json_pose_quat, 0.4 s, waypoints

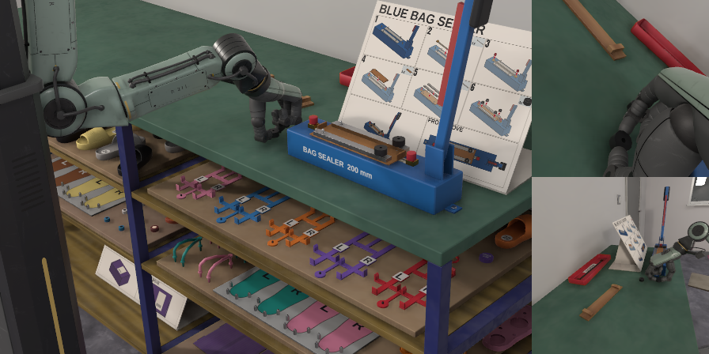R 476 -64 9, 5 1 -100, 99 14 5, 7, tips 22 36 128, 24 74 130, 8 51 82, -13 49 73. Base. Camera -673 -1318 795, 59 66 -46, 73 -68 -5
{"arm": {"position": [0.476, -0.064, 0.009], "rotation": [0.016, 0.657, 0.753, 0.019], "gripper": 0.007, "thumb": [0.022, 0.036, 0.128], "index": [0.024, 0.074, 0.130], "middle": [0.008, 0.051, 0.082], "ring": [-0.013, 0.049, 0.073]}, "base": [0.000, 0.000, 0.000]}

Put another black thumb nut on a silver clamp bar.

{"arm": {"position": [0.482, -0.091, 0.069], "rotation": [0.014, 0.668, 0.744, 0.017], "gripper": 0.000, "thumb": [0.023, 0.044, 0.126], "index": [0.025, 0.065, 0.127], "middle": [0.008, 0.053, 0.077], "ring": [-0.013, 0.050, 0.068]}}
